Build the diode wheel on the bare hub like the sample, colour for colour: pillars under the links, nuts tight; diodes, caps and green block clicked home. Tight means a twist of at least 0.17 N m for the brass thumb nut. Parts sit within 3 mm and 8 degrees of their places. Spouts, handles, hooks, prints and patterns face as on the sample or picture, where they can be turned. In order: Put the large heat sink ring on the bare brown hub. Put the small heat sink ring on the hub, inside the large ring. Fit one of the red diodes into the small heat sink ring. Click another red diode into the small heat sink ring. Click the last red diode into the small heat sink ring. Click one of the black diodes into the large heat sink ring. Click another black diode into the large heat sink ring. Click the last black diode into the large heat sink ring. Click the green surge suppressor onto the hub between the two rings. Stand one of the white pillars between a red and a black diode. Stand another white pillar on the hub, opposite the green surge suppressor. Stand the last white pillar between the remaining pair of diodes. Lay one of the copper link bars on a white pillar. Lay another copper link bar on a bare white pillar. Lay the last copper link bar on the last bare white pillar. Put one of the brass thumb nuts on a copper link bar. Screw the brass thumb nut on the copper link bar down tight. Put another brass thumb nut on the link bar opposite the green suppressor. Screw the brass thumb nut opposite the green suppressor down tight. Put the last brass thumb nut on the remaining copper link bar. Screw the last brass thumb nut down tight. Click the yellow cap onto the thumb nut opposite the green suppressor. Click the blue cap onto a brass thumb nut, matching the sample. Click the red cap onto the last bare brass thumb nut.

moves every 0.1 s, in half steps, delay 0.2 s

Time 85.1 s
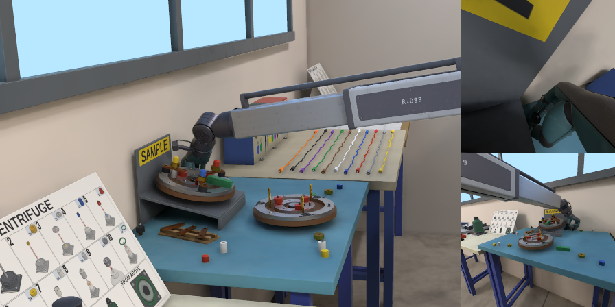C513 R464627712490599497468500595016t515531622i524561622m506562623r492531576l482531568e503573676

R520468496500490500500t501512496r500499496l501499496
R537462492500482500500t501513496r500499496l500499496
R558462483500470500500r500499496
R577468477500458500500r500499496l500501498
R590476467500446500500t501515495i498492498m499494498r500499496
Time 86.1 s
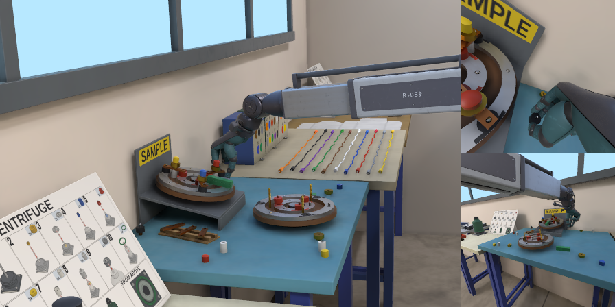C513 R493613699494600492420500560015t515531622i523561623m506561622r492528565l483531557e540561674

R554502394497426499500
R541502388497428499500
R529502394497436499500
R518504408497448499500
R510506427497460499500
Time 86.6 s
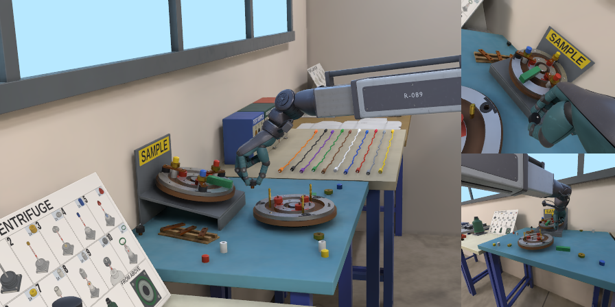C513 R510613676499600491400500503014t515531622i524560622m507561622r492529564l483531557e558560666

R503508444497470497500
R498510463497480497500
R499512477497488499500
R499510490
R499508496
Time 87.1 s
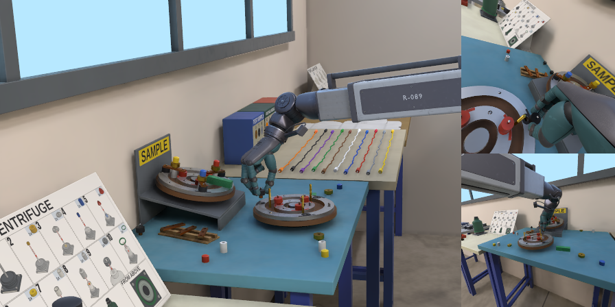C513 R515614655504600492407500463014t515531622i524560622m507561622r492529564l483531557e557561658

hold
R498502501
hold
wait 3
R498504501
R497506499
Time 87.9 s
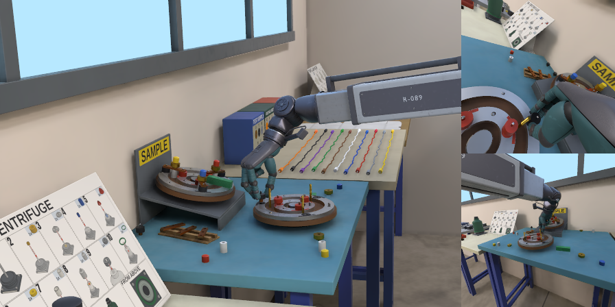C513 R514616653504600491408500460014t515531622i524560622m507561622r492529564l483531557e556563657

R497506499
R500508500
R501508502
R499510503
R498512501
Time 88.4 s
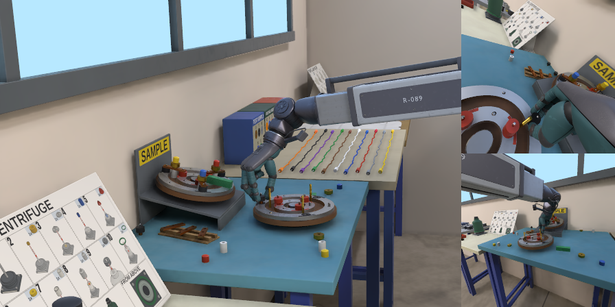C513 R514617652504599491408500460014t515531622i524560622m507561622r492529564l483531557e556564657

R498514501
R498516501
R500516500
R501518502
R499518503
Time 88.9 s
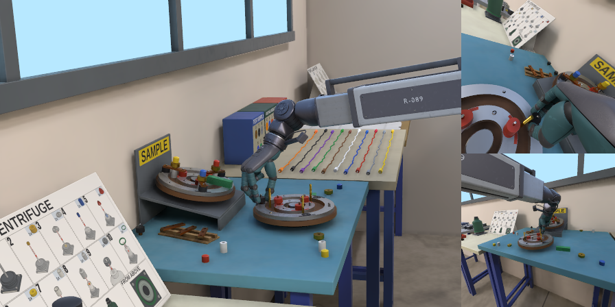C513 R514618652504600491408500460014t515531621i524560622m507561622r492529564l483531557e556565657

R498518501
hold
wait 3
R500510500t501509498i499496499m499497499r500500499
R500504500t500501500i500501500m500501500r500500499
R500504500500498500500t500499500r499500500
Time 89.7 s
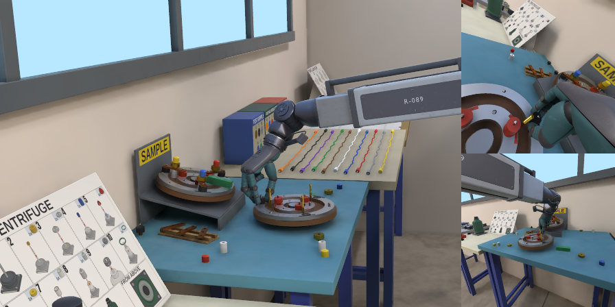C513 R514619653504600491408500460014t515531621i524560622m507560622r492529564l483531557e556566657

Rr499500500
Rt500499500i500501500m500501500r500500499
R499502503m500501500r500500499
R499498503t500496500i500503500m500503500
R500492500504500501500t500496500
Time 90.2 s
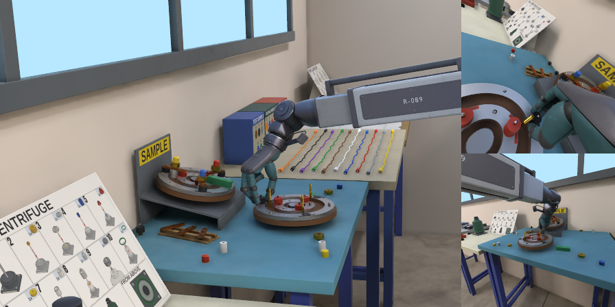C513 R514619652504600491409500459017t515530621i525562622m507562622r492529565l483531557e556565657

R500484500508500504500t500498500i500502500m500502500r500500501l500500501
R499478498510500505500i500503500m500503500r500500503l500501504
R499478498510500505500i499503501m500503501r500501509l500500506
R500484500508502504500t500500501i499503501l500500510
R501492502i499502500m500502501r500501506l500500506
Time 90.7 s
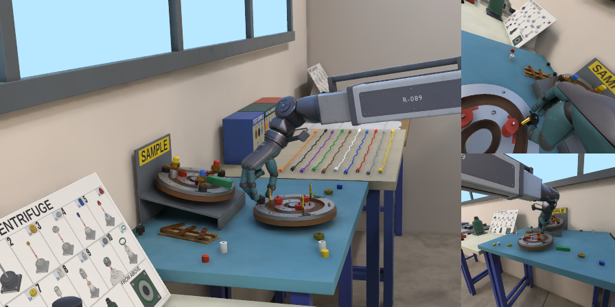C513 R514616652502600496409500459024t515526621i525565622m507566622r492529566l482531558e557562655

Rr499502505l500501506
Rr500501503
Rr500501502l500501504
hold
hold
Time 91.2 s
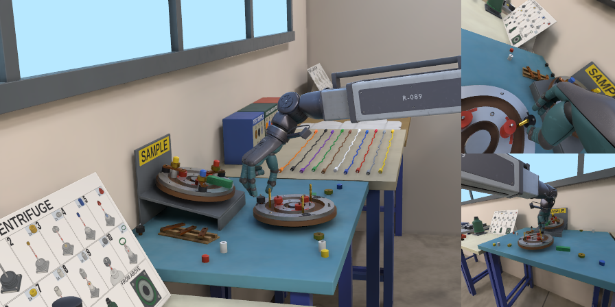C513 R515613653500600499408500460028t515526622i524569623m507569623r491531577l482532569e559560653

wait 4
Rt500504500i500498500m500496500
Rt500506500i500497500m500495500
Ri500497500m500494500
Rt500505500i500497500m500494500
Rt500505500i500497500m500494500
Rt500505500i500496500m500494500
